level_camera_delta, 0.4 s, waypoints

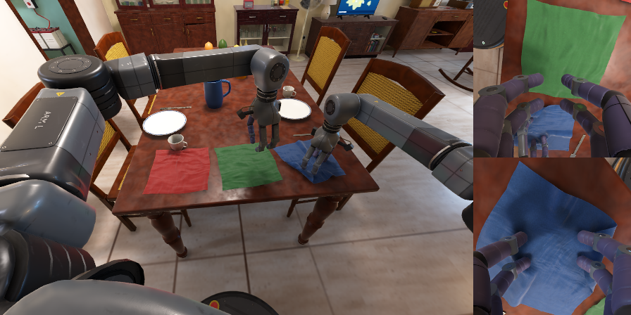R 331 587 535, -1 100 0, -67 -1 -74, 75, tips 22 -46 175, 22 48 175, -22 50 175, -22 -46 175. L 89 460 519, 0 100 0, -34 0 94, 26, tips 22 23 176, 22 -22 176, -22 -22 176, -22 22 176. Camera 1374, 0 72 69, 100 0 0

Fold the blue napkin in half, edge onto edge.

R499504498500500500433t500530494i500459491m500457490r500542490 L500501501500500500501t500500500i500500500m500500500r500500500
